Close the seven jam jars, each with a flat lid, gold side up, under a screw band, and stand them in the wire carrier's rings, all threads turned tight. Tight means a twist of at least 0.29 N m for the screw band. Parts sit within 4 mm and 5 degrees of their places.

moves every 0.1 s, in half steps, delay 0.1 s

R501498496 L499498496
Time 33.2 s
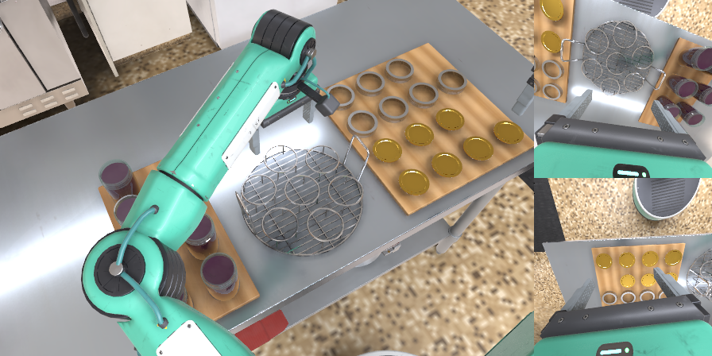C559 R625666396500600500419500441110e707607351 L503666376500600500419500441110e459629296

B501504503
B505514509
B510527518
B514540527
B517549533
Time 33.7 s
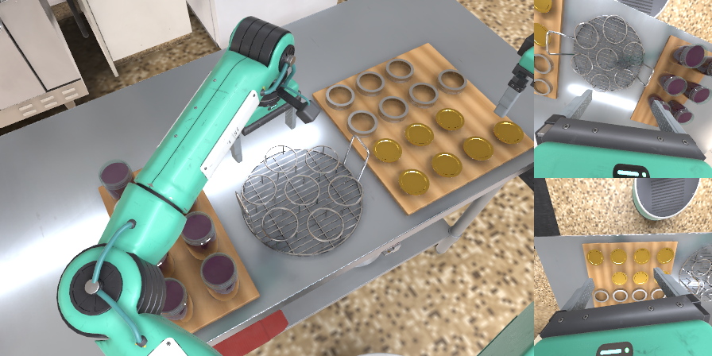C559 R613666395500600499421499438110e698607353 L491666370499600499422499438110e451629290

B519555537
B519557538
B518555537
B517550534
B514540528
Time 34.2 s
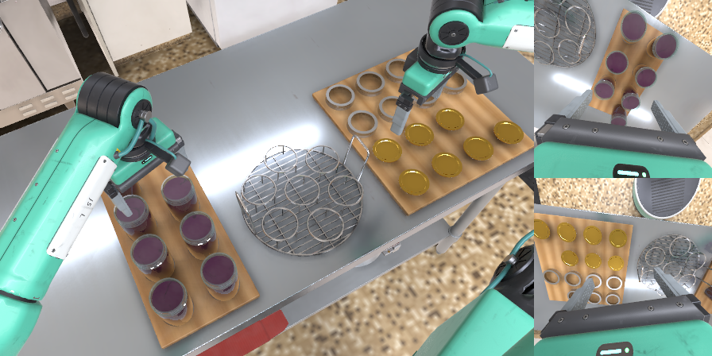C559 R561666386500600500431500428110e655607356 L445666345500600500431500428110e418629262

B509528520
B505515511
R510500501
hold
hold
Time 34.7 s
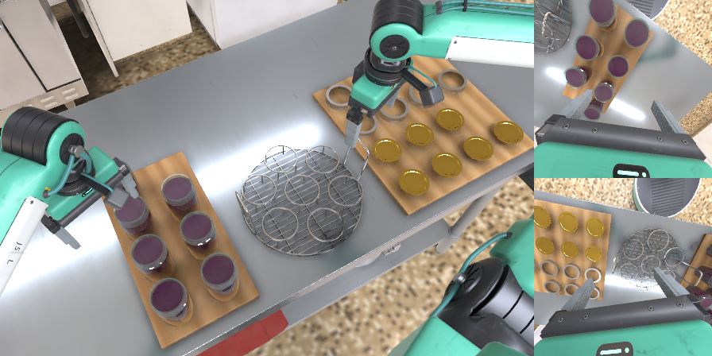C559 R544666381500600500434500425110e635607356 L430666334500600500435500424110e404629247

hold
hold
hold
hold
hold
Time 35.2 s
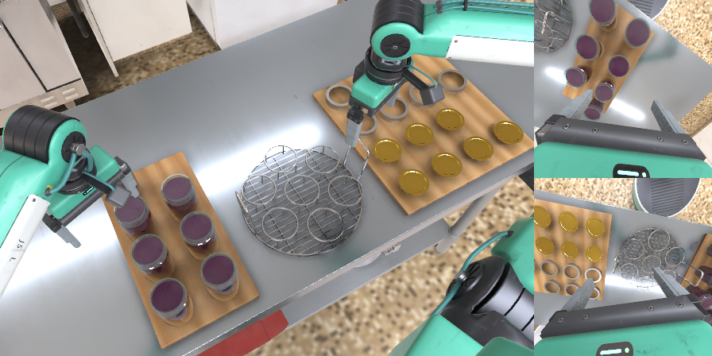C559 R544666382500600500434500425110e634607357 L430666334500600500435500424110e404629247

L502498499
R501498496500500500474 L499498496500500500482
R504498495 L499500491500498500500
R510500495 L502504488499496498500
R516502496502498501500 L505506483497490495500e496498493
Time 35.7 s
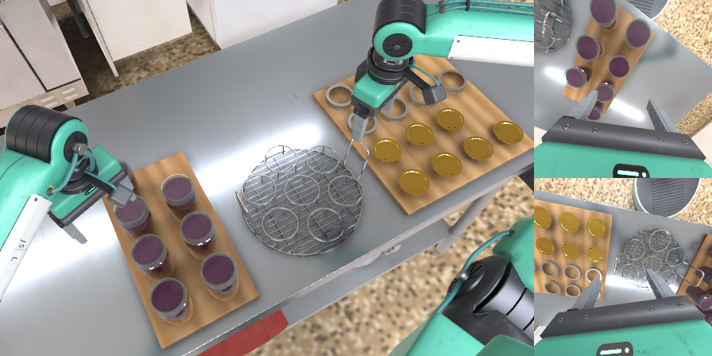C559 R545666382500600499434500425084e635607356 L430667334500600499435500424092e404629247

R520502496502496501500 L506508479494484492500e496490493
R523504494 L508510473491478487500e492494485
R527504494500496500500 L507512469490474484500
R529508494500496500500 L508514467491472483500
R533508493500496500500 L509516465491470481500
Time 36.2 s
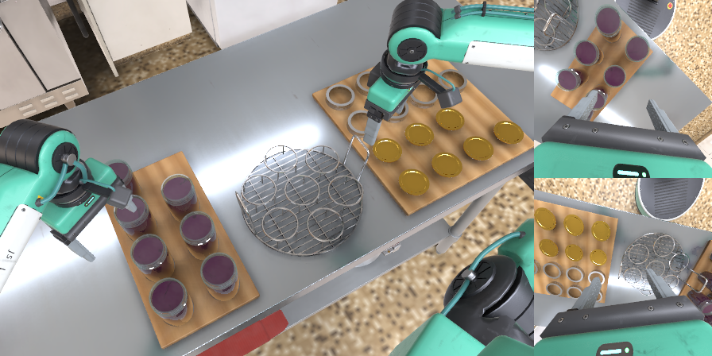C559 R551668381500600500437500422084e639606352 L432670328512599493450500413092e402629243

R535510494500496500500 L509518463491470481500
R535512494501494498500 L512518462491470481500
R535514494 L511518464494470479500
R535516494500496500500 L511518464494470477500
R533518493500496500500 L511516464496470478500
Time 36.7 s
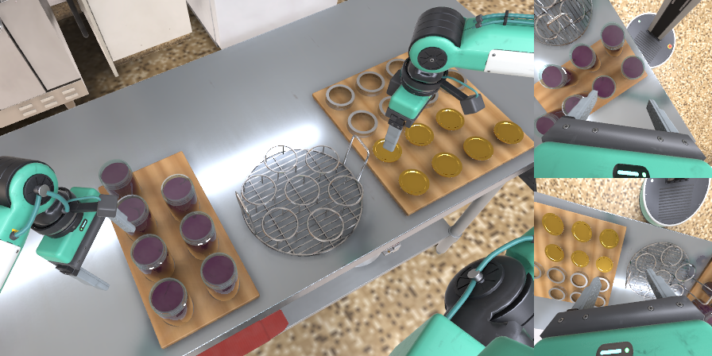C559 R560672381500600500440500420084e644602343 L435675319532595493477500403092e397637235

R531520493500496500500 L511516464498470480500
R531522493500496500500 L510518466498470479500
R529524494500494500500 L510518467498470479500
R528526496 L510518467501470477500
R526526496502496499500 L510516467503470478500e490548438
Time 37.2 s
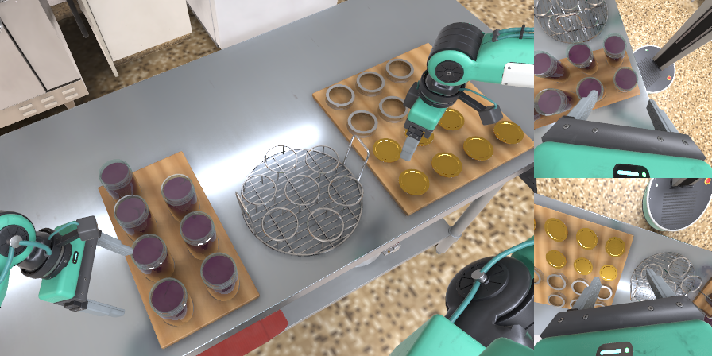C559 R569678380500600500444500417084e648599336 L438680311551586503506500400092e392646221

R523528494502494501500 L508516467504470478500
R520530496500494500500 L508516467504472480500
R520532496 L508516467506470479500
R518532497500496500500 L509518471506470479500
R514534496 L507518471508470480500
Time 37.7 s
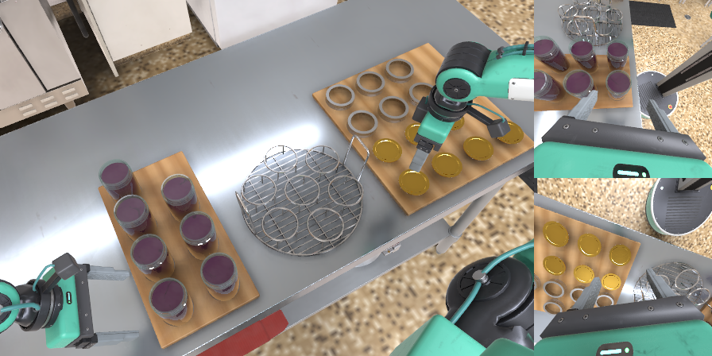C559 R575687379500600500448500415084e649598333 L440685302563574523534500406092e390658202

R512534495500496500500 L507518471510470482500
R511536497501494498500 L509520471510470480500
R509536499 L508520473510470480500
R507534498502496501500 L507522477512470483500
R505532497502496501500 L506526479513470483500
